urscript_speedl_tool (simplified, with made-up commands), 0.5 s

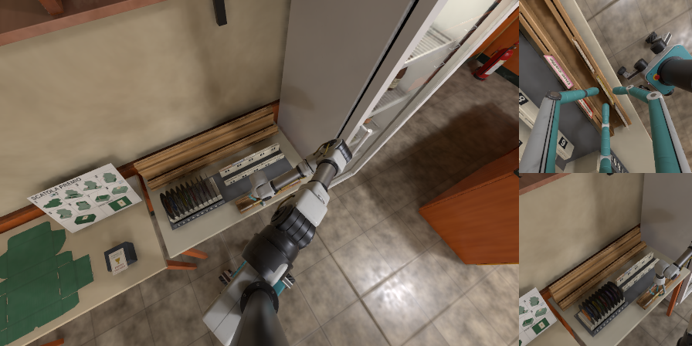R -6 1202 397, 0 100 0, -52 0 -85, 32, tips 0 -22 200, 20 11 200, -19 11 199. Base. Head -49 64. Camera 1268, 0 90 43, 100 0 0

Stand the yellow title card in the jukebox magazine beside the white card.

speedl(in_tool([0.002, -0.001, 0.052, 0.00, 0.00, 0.00]), a=5)
rq_move(232)
set_thumb([0.000, 0.017, 0.000])
set_index([-0.017, -0.009, 0.000])
set_middle([0.011, -0.007, -0.001])
set_base([0.000, 0.000, 0.000])
set_head([0.00, 0.00])
